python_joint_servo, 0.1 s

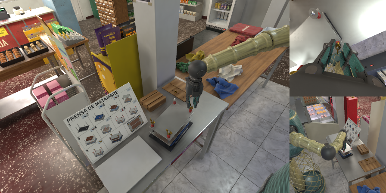R joints 101 60 66 121 88 75 -77, 613 -275 1051, -1 0 -100, -68 -73 1, 25. Torso joints 826. Base. Camera 275 301 1722, 59 -43 -69, -65 -76 -8
arm.servo_j([1.759, 1.055, 1.146, 2.115, 1.529, 1.303, -1.347])
arm.gripper.move(0.025)
torso.move(0.826)
base.move(0.000, 0.000, 0.000)

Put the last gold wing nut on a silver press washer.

arm.servo_j([1.774, 1.059, 1.151, 2.073, 1.557, 1.313, -1.258])
arm.gripper.move(0.018)
base.move(0.000, 0.000, -0.001)
